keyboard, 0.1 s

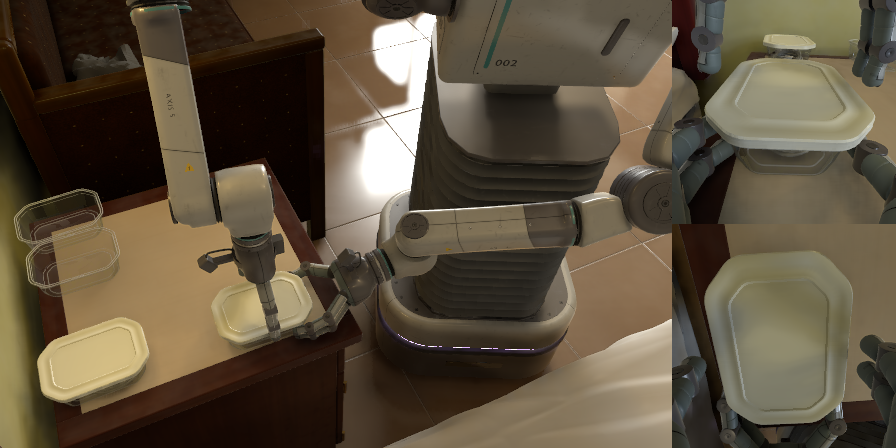R -120 804 583, 0 100 0, -38 0 93, 123, tips 0 -72 145, 12 68 146, -12 68 146. L -70 851 598, -90 23 -36, -37 0 93, 90, tips 0 57 145, 12 -53 147, -12 -48 146. Camera 1424, 0 73 68, 100 -1 0

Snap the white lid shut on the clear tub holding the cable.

R> r1 x1 L> x15
